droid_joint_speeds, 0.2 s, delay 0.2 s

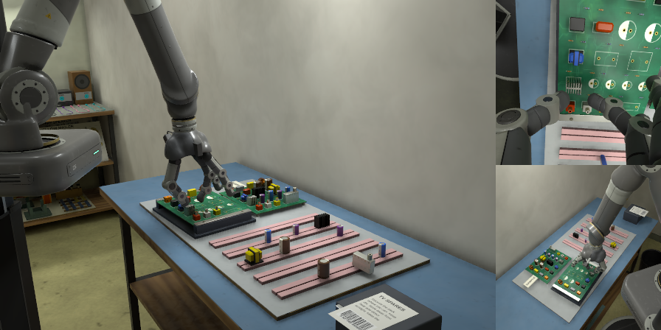R joints -44 23 -11 139 12 19 -26, 361 203 893, 4 4 -100, 78 63 5, 24, tips 0 -24 175, 30 97 176, 0 23 177, -30 95 176. Torso joints 800. Base. Camera 580 -985 1301, -6 96 -27, 100 5 -3

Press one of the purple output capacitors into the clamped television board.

[0.49, 0.23, 0.08, -0.51, -0.07, 0.32, -1.05, 0.81, 0.000, -0.006, 0.005, 0.000, 0.030, -0.020, 0.000, 0.006, 0.005, 0.000, 0.027, -0.020, 0.002, 0.000, 0.000, 0.00]
